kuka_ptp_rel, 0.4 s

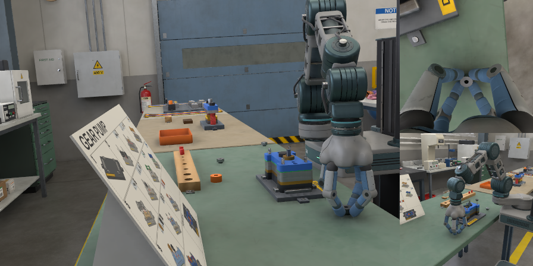R joints -40 -36 29 103 0 48 -42, 279 490 868, 0 0 -100, -48 88 0, 20, tips 0 -19 156, 19 0 157, 0 19 157, -19 0 157. Torso joints 570. Base. Camera 656 1271 1177, -9 -98 -16, -99 10 -6

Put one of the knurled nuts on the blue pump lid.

PTP_REL {A1 0.79, A2 -0.33, A3 -8.06, A4 -1.74, A5 -0.02, A6 9.75, A7 -3.24}
GRIP(4.8)
